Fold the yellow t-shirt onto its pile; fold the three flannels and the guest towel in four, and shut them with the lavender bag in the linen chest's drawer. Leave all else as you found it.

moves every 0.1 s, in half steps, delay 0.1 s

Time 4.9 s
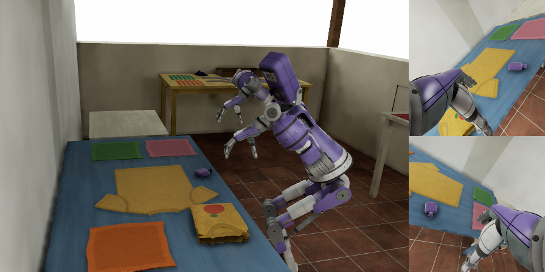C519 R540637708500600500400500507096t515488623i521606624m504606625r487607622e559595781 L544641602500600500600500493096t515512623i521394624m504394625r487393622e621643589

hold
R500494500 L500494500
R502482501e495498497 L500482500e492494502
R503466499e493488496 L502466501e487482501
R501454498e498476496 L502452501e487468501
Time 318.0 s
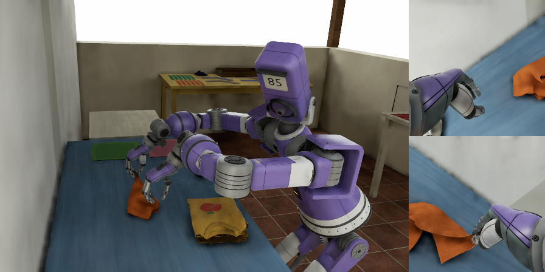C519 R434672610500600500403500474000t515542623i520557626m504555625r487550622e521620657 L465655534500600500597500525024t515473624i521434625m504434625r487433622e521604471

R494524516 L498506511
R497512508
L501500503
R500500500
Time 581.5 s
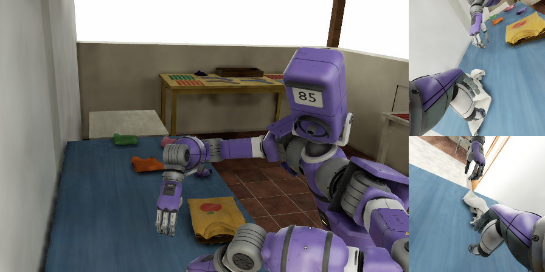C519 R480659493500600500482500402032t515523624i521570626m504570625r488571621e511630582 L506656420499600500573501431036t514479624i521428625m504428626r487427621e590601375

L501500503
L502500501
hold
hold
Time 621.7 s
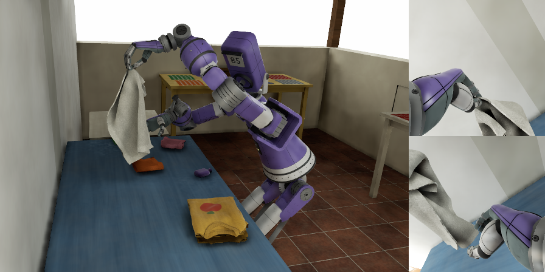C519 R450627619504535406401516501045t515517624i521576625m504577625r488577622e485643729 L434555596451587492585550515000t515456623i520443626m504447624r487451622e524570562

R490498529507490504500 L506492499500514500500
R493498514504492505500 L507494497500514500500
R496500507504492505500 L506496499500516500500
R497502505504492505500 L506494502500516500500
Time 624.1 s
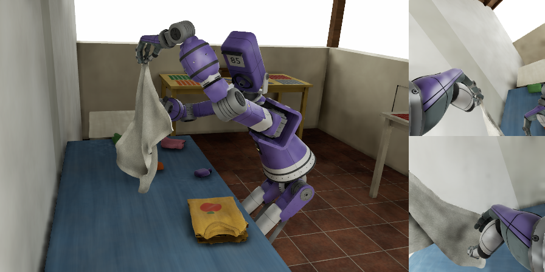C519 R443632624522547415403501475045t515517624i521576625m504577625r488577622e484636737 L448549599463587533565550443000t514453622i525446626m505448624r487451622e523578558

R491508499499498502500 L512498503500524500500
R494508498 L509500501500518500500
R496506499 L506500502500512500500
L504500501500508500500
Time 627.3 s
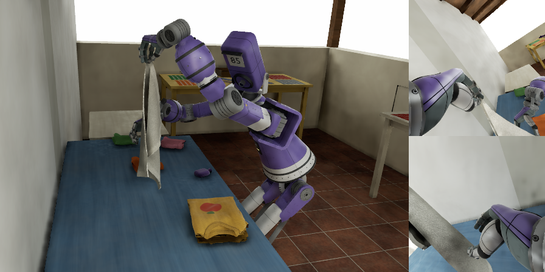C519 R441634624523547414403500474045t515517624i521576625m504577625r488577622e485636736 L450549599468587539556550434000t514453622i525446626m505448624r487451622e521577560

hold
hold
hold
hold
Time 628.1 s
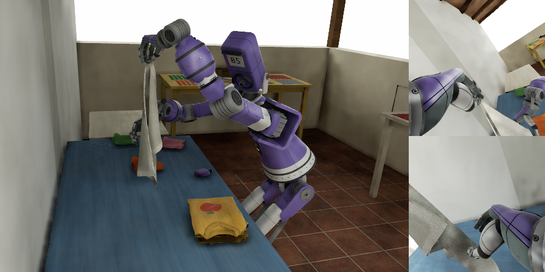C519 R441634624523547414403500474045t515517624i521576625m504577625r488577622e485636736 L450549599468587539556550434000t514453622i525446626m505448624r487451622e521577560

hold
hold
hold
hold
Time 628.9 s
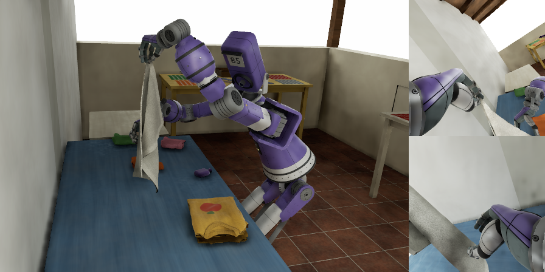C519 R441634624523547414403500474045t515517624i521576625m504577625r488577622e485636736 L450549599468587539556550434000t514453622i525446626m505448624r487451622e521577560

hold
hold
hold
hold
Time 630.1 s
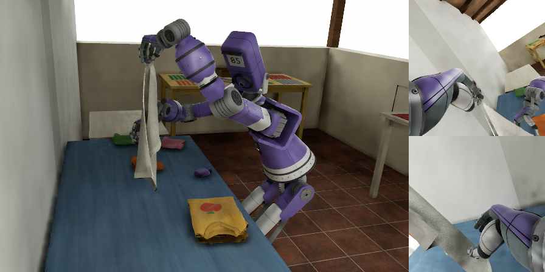C519 R441634624523547414403500474045t515517624i521576625m504577625r488577622e485636736 L450549599468587539556550434000t514453622i525446626m505448624r487451622e521577560

hold
hold
hold
hold
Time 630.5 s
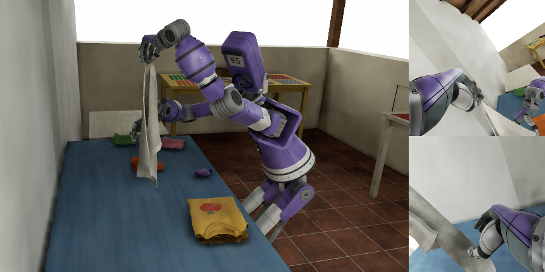C519 R441634624523547414403500474045t515517624i521576625m504577625r488577622e485636736 L450549599468587539556550434000t514453622i525446626m505448624r487451622e521577560

hold
hold
hold
hold
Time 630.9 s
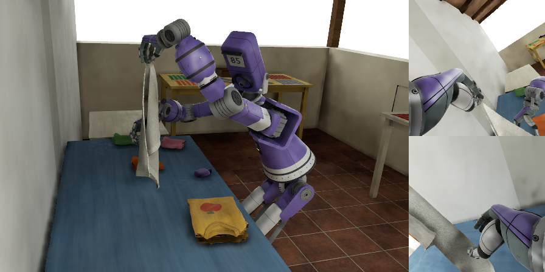C519 R441634624523547414403500474045t515517624i521576625m504577625r488577622e485636736 L450549599468587539556550434000t514453622i525446626m505448624r487451622e521577560

hold
hold
hold
hold
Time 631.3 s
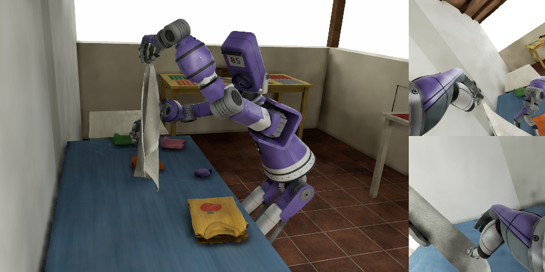C519 R441634624523547414403500474045t515517624i521576625m504577625r488577622e485636736 L450549599468587539556550434000t514453622i525446626m505448624r487451622e521577560

hold
hold
hold
hold
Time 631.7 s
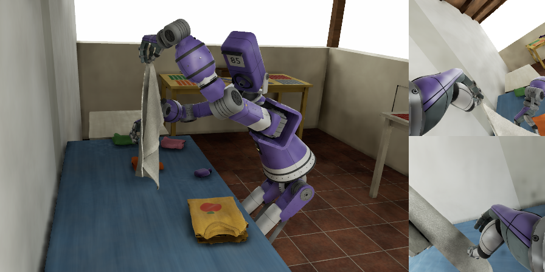C519 R441634624523547414403500474045t515517624i521576625m504577625r488577622e485636736 L450549599468587539556550434000t514453622i525446626m505448624r487451622e521577560

hold
hold
hold
hold
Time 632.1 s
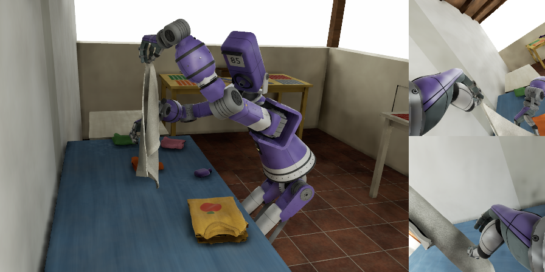C519 R441634624523547414403500474045t515517624i521576625m504577625r488577622e485636736 L450549599468587539556550434000t514453622i525446626m505448624r487451622e521577560

hold
hold
hold
hold
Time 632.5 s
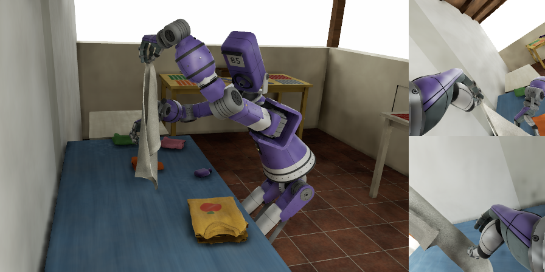C519 R441634624523547414403500474045t515517624i521576625m504577625r488577622e485636736 L450549599468587539556550434000t514453622i525446626m505448624r487451622e521577560

hold
hold
hold
hold
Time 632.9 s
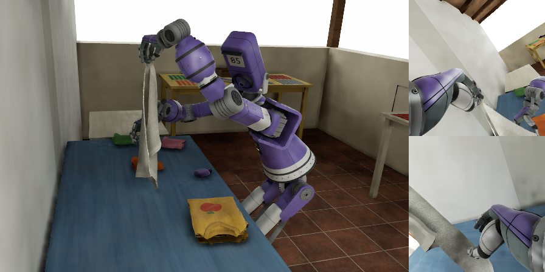C519 R441634624523547414403500474045t515517624i521576625m504577625r488577622e485636736 L450549599468587539556550434000t514453622i525446626m505448624r487451622e521577560

hold
hold
hold
hold
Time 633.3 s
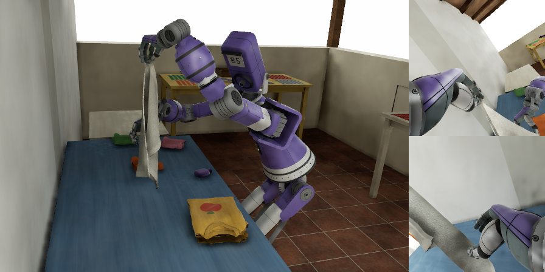C519 R441634624523547414403500474045t515517624i521576625m504577625r488577622e485636736 L450549599468587539556550434000t514453622i525446626m505448624r487451622e521577560

hold
hold
hold
hold
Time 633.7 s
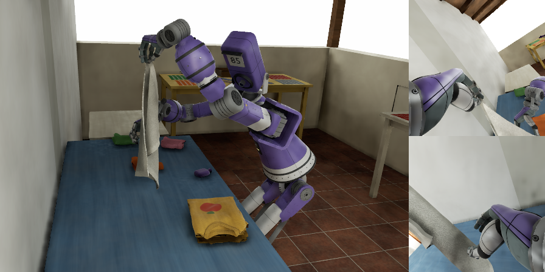C519 R441634624523547414403500474045t515517624i521576625m504577625r488577622e485636736 L450549599468587539556550434000t514453622i525446626m505448624r487451622e521577560

hold
hold
hold
hold
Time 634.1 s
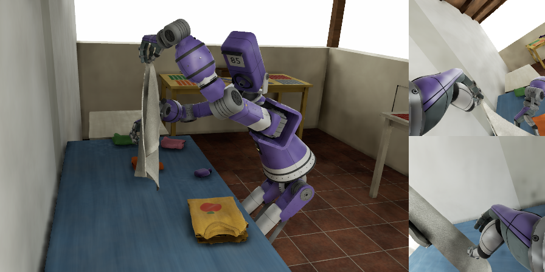C519 R441634624523547414403500474045t515517624i521576625m504577625r488577622e485636736 L450549599468587539556550434000t514453622i525446626m505448624r487451622e521577560

hold
hold
hold
hold
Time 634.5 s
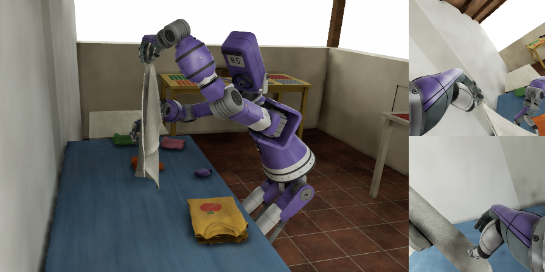C519 R441634624523547414403500474045t515517624i521576625m504577625r488577622e485636736 L450549599468587539556550434000t514453622i525446626m505448624r487451622e521577560

hold
hold
hold
hold
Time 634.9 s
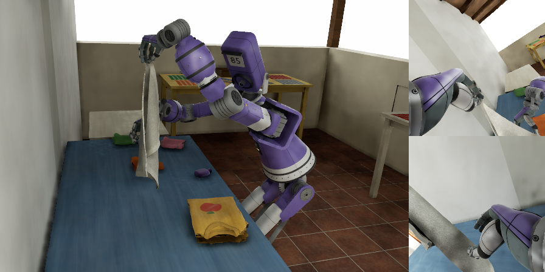C519 R441634624523547414403500474045t515517624i521576625m504577625r488578622e485636736 L450549599468587539556550434000t514453622i525446626m505448624r487451622e521577560

hold
hold
hold
hold
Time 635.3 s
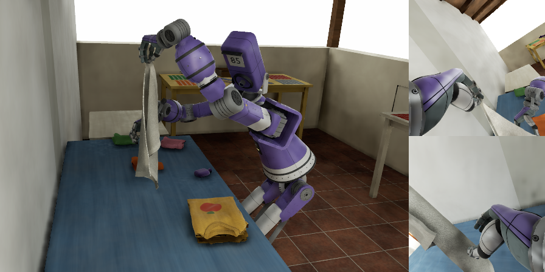C519 R441634624523547414403500474045t515517624i521576625m504577625r488577622e485636736 L450549599468587539556550434000t514453622i525446626m505448624r487451622e521577560

hold
hold
hold
hold
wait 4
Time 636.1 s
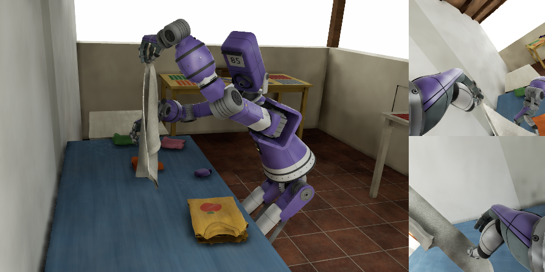C519 R441634624523547414403500474045t515517624i521576625m504577625r488577622e485636736 L450549599468587539556550434000t514453622i525446626m505448624r487451622e521577560

hold
hold
hold
hold
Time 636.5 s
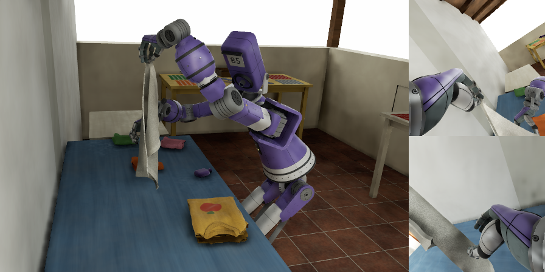C519 R441634624523547414403500474045t515517624i521576625m504577625r488577622e485636736 L450549599468587539556550434000t514453622i525446626m505448624r487451622e521577560

hold
hold
hold
hold
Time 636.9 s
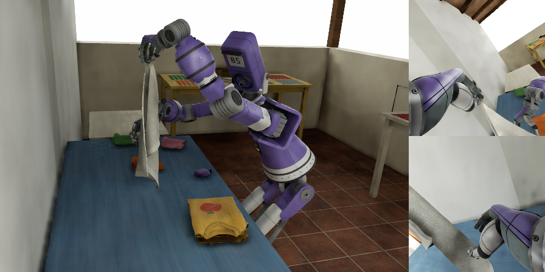C519 R441634624523547414403500474045t515517624i521576625m504577625r488577622e485636736 L450549599468587539556550434000t514453622i525446626m505448624r487451622e521577560

hold
hold
hold
hold
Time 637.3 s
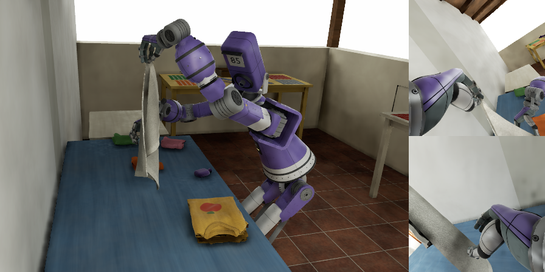C519 R441634624523547414403500474045t515517624i521576625m504577625r488577622e485636736 L450549599468587539556550434000t514453622i525446626m505448624r487451622e521577560

hold
hold
hold
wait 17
R500500507t500502500i500499500r500498500 L500502500
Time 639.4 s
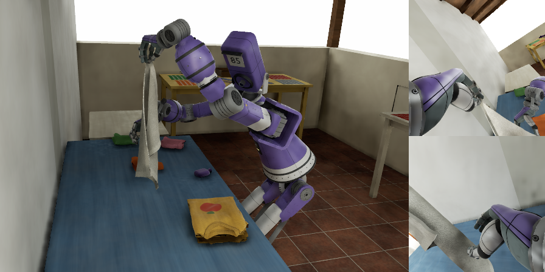C519 R441634624523547414403500474045t515517624i521576625m504577625r488577622e485636736 L450549599468587539556550434000t514453622i525446626m505448624r487451622e521577560

R499498516t501507500i500496500m500498500 L500504500
R499496526501502498500t500501500i500499500 L500508500
R499496533499504497500m500499500 L500510500
R501494534499504497500 L501512498
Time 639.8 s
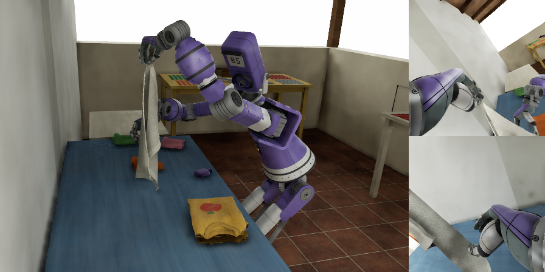C519 R441633628522547414403501475039t515520624i521574625m504575625r488576622e486636739 L450550599468587539556550434000t514453622i525446626m505448624r487451622e521578560

R503490535499504497500 L501512498
R508488532499504497500 L502514501
R511488524501504496500 L500514500
R514486514501504496500 L500514500
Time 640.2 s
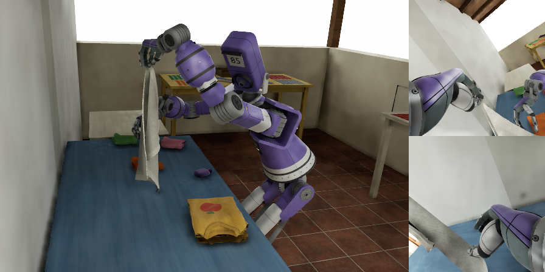C519 R442631635520546413402503479042t515518624i521575625m504575625r488576622e489634746 L450553599468587539556550434000t514453622i525446626m505448624r487451622e522581557

R516484508499504497500 L500516500
R518482505499504497500 L500516500
R520478506499506497500 L500516500e508508488
R523476506499506494500 L500518500
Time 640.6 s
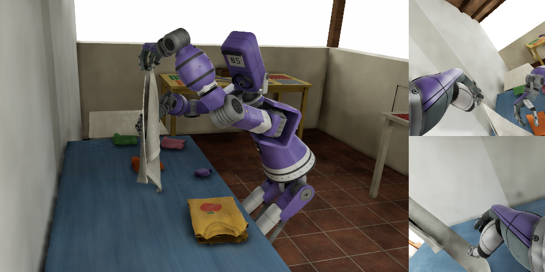C519 R446628636518545413402505482042t515518624i521575625m504575625r488576622e490633747 L450556599468587539556550434000t514453622i525446626m505448624r487451622e522583556

R524474504499506494500 L501518498
R525474502499506497500 L500518500
R523476501499504497500 L500514500
R519480501499504497500 L500512500
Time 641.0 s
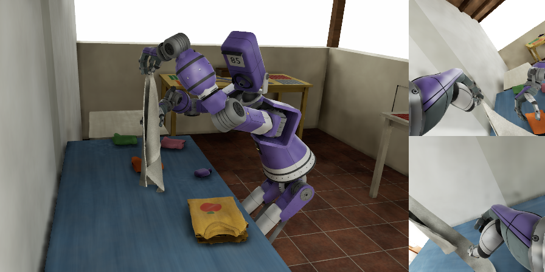C519 R451622637516544412401508487042t515518624i521575625m504575625r488576622e490631749 L450560599468587539556550434000t514453622i525446626m505448624r487451622e523587553

R514484500 L500508500
L500504500
hold
R500500500
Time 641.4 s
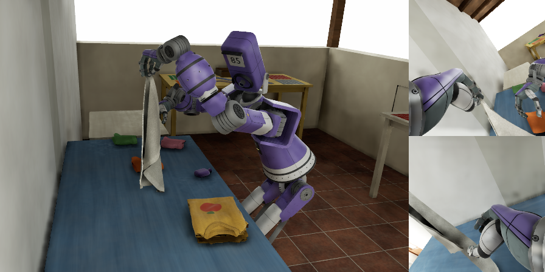C519 R453620637515544411401509488042t515518624i521575625m504575625r488576622e490630748 L450561599468587539556550434000t514453622i525446626m505448624r487451622e523588553

hold
hold
hold
hold
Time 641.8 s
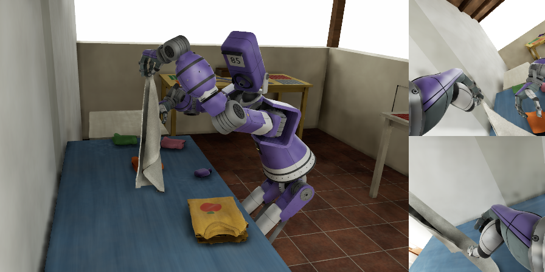C519 R453620637515544411401509488042t515518624i521575625m504575625r488576622e490630748 L450561599468587539556550434000t514453622i525446626m505448624r487451622e523588553

hold
hold
hold
hold
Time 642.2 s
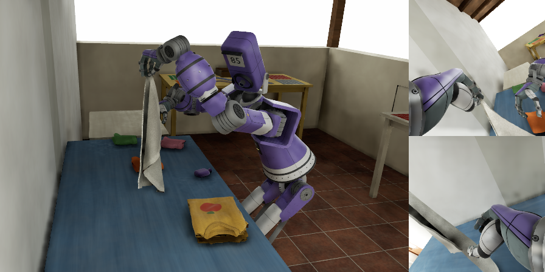C519 R453620637515544411401509488042t515518624i521575625m504575625r488576622e490630748 L450561599468587539556550434000t514453622i525446626m505448624r487451622e523588553

hold
hold
hold
hold
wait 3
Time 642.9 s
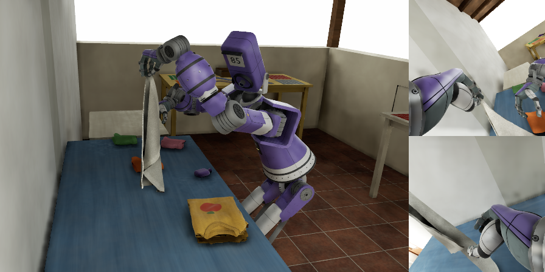C519 R453620637515544411401509488042t515518624i521575625m504575625r488576622e490630748 L450561599468587539556550434000t514453622i525446626m505448624r487451622e523588553

hold
hold
hold
hold
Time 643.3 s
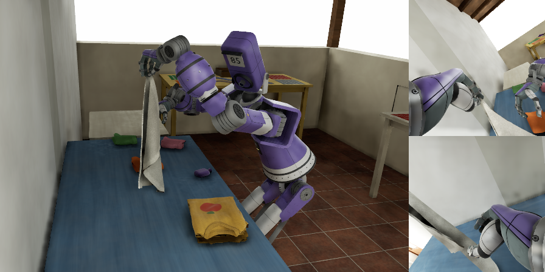C519 R453620637515544411401509488042t515518624i521575625m504575625r488576622e490630748 L450561599468587539556550434000t514453622i525446626m505448624r487451622e523588553

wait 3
R505500496t500503500i500496500m500497500r500497500
R508500491t500505500i500495500m500495500r500495500
R514500486500502500500i500495500m500495500r500495500
R518500481t500504500i500495500m500495500r500495500
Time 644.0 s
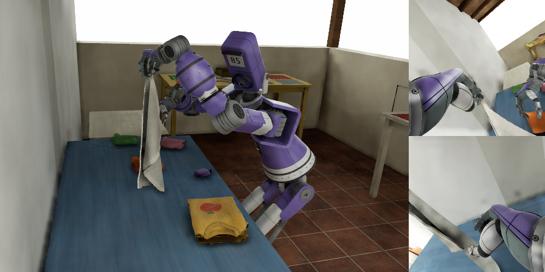C519 R455620635514544411401509488034t515522624i521571625m504571625r488571622e489630747 L450561599468587539556550434000t514453622i525446626m505448624r487451622e523588553

R520502477t500504500m500496500e489502481
R518504473t501507499i500496499m500498500e487502479
R516504472t500501500i500499500m500499500
R513506470t500506498i500496499m500498499
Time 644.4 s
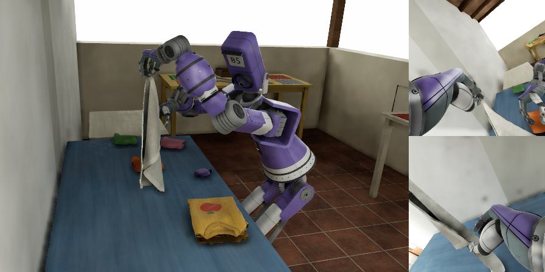C519 R458620631514544411401509488025t515527624i521566625m504568625r488568622e487631744 L450561599468587539556550434000t514453622i525446626m505448624r487451622e523587553

R510508471t500499500i500501500m500499500
R507510471
R507512471
R507514471
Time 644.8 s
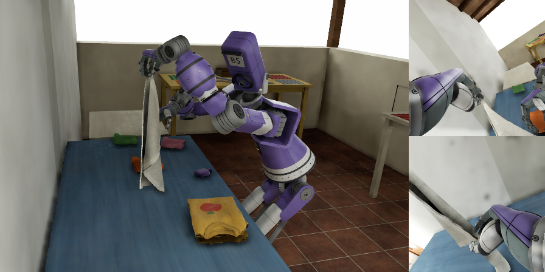C519 R460622624514544411401509488025t515527624i521567625m504567625r488568622e484634736 L450561599468587539556550434000t514453622i525446626m505448624r487451622e523587553

R503514473m500501500
R502514475
R502512479
R501510488
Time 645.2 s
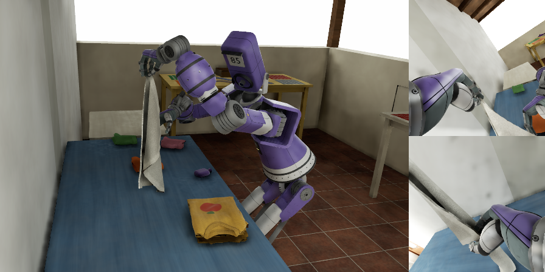C519 R461625619514544411401509488026t515527624i521567625m504568625r488568622e483637731 L450561599468587539556550434000t514453622i525446626m505448624r487451622e523587553

R502504494
hold
R500500500
hold
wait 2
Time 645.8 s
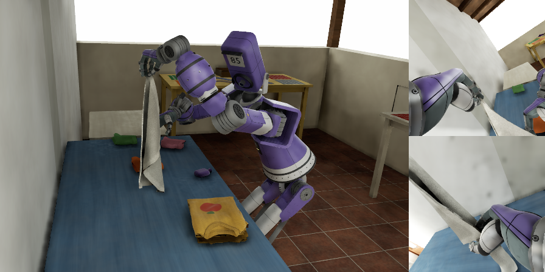C519 R461626618514544411401509488026t515527624i521567625m504568625r488568622e483638731 L450561599468587539556550434000t514453622i525446626m505448624r487451622e523587553

Ri500501500r500498500
Rt500507498i500497499m500498499
Rt500501500i500499500m500498500
Rt500505499i500498500m500498500
Rt501514496i500492498m500496499r500496500
Rt500498501i500500501m500499500r499500500
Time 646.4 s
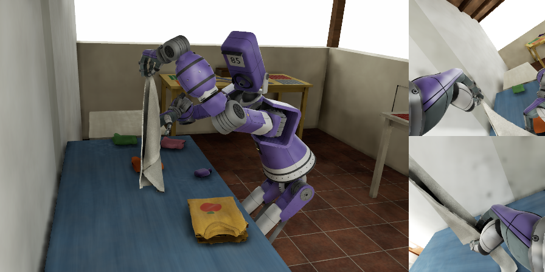C519 R461626618514544411401509488015t516534622i521564624m504565625r488565622e483638731 L450561599468587539556550434000t514453622i525446626m505448624r487451622e523588553

Rt500496501i500501500r500496500
Rt500501500i500499500m500498500r500496500
Rt499498501i500499500m500499500r500499500
Rt500505500i500497500r500498500
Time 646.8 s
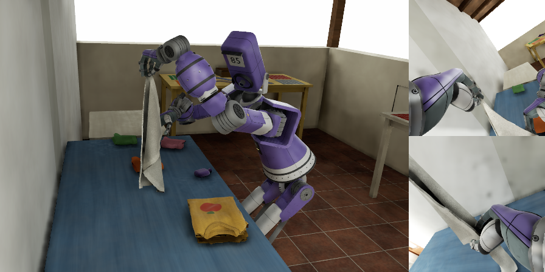C519 R461626618514544411401509488013t516534623i521562624m504563625r488561622e483638731 L450561599468587539556550434000t514453622i525446626m505448624r487451622e523588553

Rt501514496i500492498m500496499r500498500
Rt500500501i500501500m500500501r500499500
Rt500505499i500497500m500497500r500497500
Rt501512495i499492497m500495498r500497500
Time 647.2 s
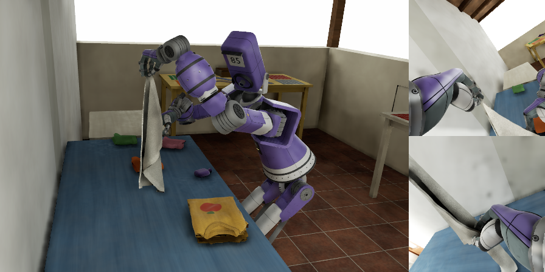C519 R461626618514544411401509488007t516539623i521560624m504562625r487560622e483638731 L450561599468587539556550434000t514453622i525446626m505448624r487451622e523587553

Rt503524489i499485495m501491497r500496500
Rt502519492i499488496
Rt503520490i500487495r500498500
Rt503522489i500485494m500495498r500498500
Ri500484494r500498500
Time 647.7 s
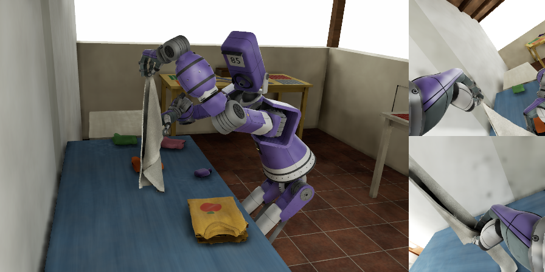C519 R461626618514544411401509488000t516543622i522558624m505555623r487555622e483638731 L450561599468587539556550434000t514453622i525446626m505448624r487451622e523588553

hold
Rm500495498r500499500
Rt503522489r500499500
hold
Ri497484494m500494498
Rr500499500
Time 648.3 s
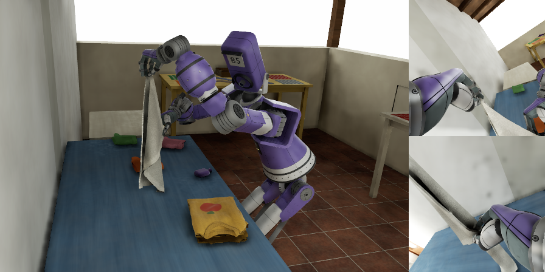C519 R461626618514544411401509488000t515543621i522558625m504555623r487554622e483638731 L450561599468587539556550434000t514453622i525446626m505448624r487451622e523588553

Rt504522489
Rt505523489i500483493r500499500
Rr500499500
Rm501494498
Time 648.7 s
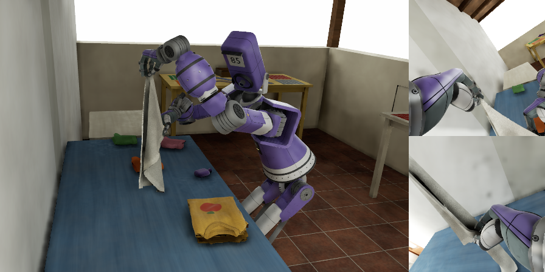C519 R461626618514544411401509488000t514543622i521557625m504554623r487553622e483638731 L450561599468587539556550434000t514453622i525446626m505448624r487451622e523588553

hold
hold
hold
hold
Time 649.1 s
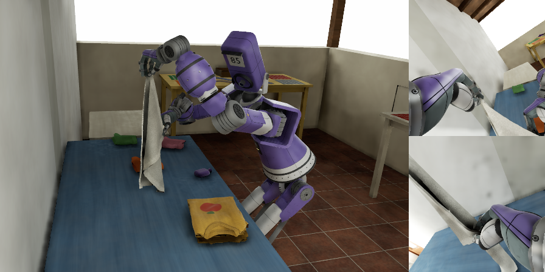C519 R461626618514544411401509488000t515544622i523557625m505554624r487552622e483638731 L450561599468587539556550434000t514453622i525446626m505448624r487451622e523588553

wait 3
R497494508503500502500 L502500497500496500500
R494488516507498504500 L504500493500490500500
R493480524512496508500 L507500490498484499500
R492474531515496510500 L509500489498480499500
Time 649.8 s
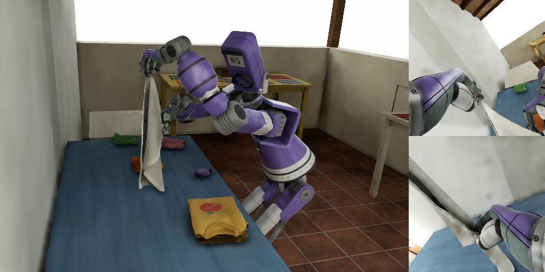C519 R460625620514547413401507488000t515544622i523557625m505554624r487552622e482636732 L451562598467587537559550436000t514453622i525446626m505448624r487451622e524588552

R491468535517496511500e495452526 L511498488498478499500
R492464538518496512500 L513498484498476499500
R491464535520496513500t503523488 L513498484498474499500
R491460532519496515500 L512500486498474499500
